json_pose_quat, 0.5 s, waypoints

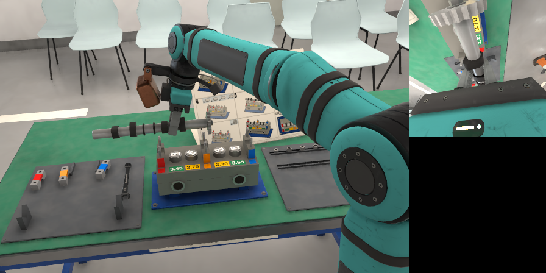R 565 332 1010, -3 26 -96, -99 -11 0, 24. Camera -269 224 1500, 85 3 -53, 0 -100 -5
{"arm": {"position": [0.565, 0.332, 1.010], "rotation": [0.088, -0.738, 0.661, 0.099], "gripper": 0.024}}

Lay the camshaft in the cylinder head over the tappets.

{"arm": {"position": [0.611, 0.201, 1.005], "rotation": [0.094, -0.736, 0.662, 0.104], "gripper": 0.000}}
